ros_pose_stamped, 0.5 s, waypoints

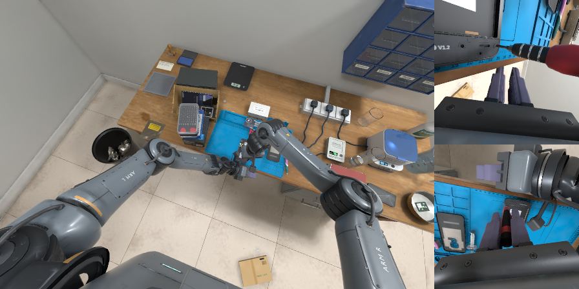R 486 -50 98, 0 0 -100, -37 93 0, 19. L 435 -109 -13, 15 -80 -59, -6 -60 80, 12. Camera 213 19 887, 34 12 -93, 34 -94 0
right_pose: {position: {x: 0.4859, y: -0.0504, z: 0.0983}, orientation: {x: 0.189, y: -0.982, z: -0.002, w: 0.000}}
right_gripper: {position: 0.0191}
left_pose: {position: {x: 0.4354, y: -0.1086, z: -0.0127}, orientation: {x: 0.890, y: 0.008, z: 0.082, w: 0.448}}
left_gripper: {position: 0.0123}

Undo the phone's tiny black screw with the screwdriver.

right_pose: {position: {x: 0.4847, y: -0.0506, z: 0.0953}, orientation: {x: 0.202, y: -0.979, z: 0.002, w: -0.001}}
right_gripper: {position: 0.0000}
left_pose: {position: {x: 0.4347, y: -0.1083, z: -0.0129}, orientation: {x: 0.890, y: 0.008, z: 0.082, w: 0.448}}
